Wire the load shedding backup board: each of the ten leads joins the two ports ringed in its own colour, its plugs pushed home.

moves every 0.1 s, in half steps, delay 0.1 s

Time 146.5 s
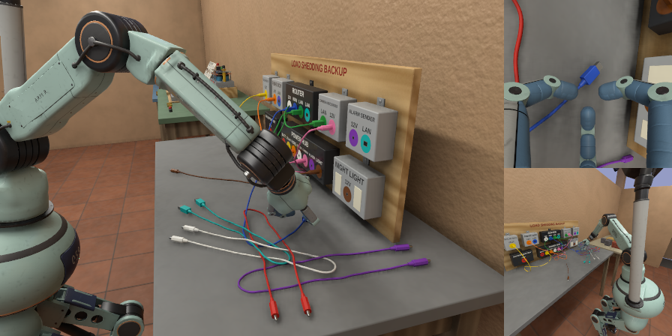C521 R525598429533574558594467489026t500479632i518511633m482510632e437502419

R513518522500490500500
R514528525
R510530520
R506524512
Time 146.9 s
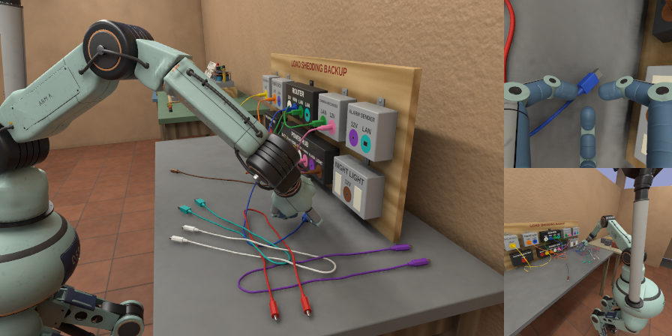C521 R527602433530574560594467494026t500479632i518511633m482510632e439506420

R504514508
R502508504
hold
hold
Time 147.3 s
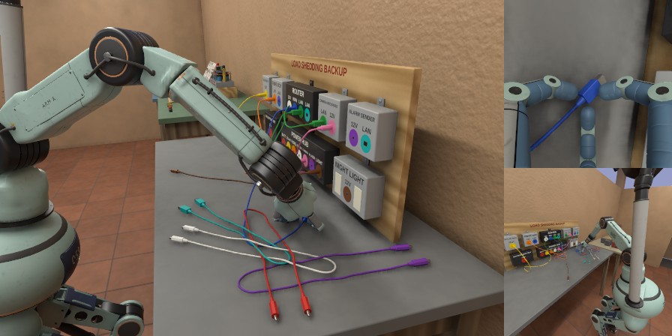C521 R528605435530574560594467493026t500479632i518511633m482510632e441508421

R501504498t500504500i496497500m504498500
R501506498
Rt500504500i496497500m504498500
R502506501t500504501i496497500m504497500
Ri496498500m504497500
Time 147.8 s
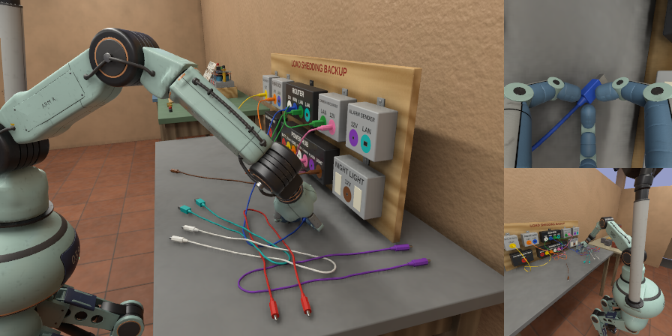C521 R528606435530574560594467493018t500483632i515509633m485509632e441509421

Rt500503500i496498500m504497500
Rt500504500i495498500m504497500
Rt500504500i496497500m504497500
Rt500504500i496497500m504497500
